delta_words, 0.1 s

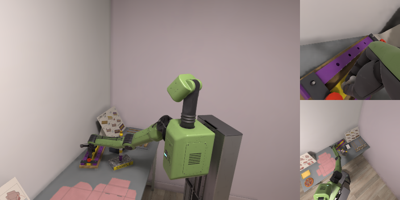R -420 834 1266, -2 100 1, -37 -1 93, 0, tips 13 36 124, 16 55 125, 7 45 63, -10 43 56. Base. Camera 895, 2 26 96, 100 -6 0

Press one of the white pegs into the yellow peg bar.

R right 6 down 12 near 4 ccw 1 tipright 1 open 1t503511497i502489496m500499501r500500500 B500500500
